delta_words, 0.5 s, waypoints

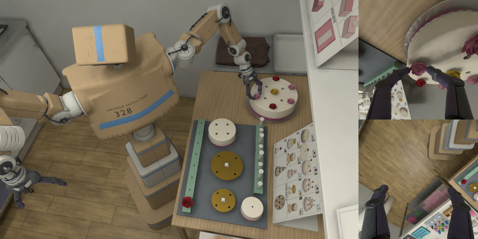R -555 835 329, 0 100 0, 88 0 48, 126, tips 0 -74 146, 0 74 147. L 307 1206 1004, 35 85 -39, 75 0 66, 35, tips 0 26 146, 0 -25 146. Base. Camera 1322, -9 81 58, 99 11 0

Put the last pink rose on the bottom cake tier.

R right 0 tipaway 0 L down 4 tipaway 0 open 11t500506500i500494500 B500500500
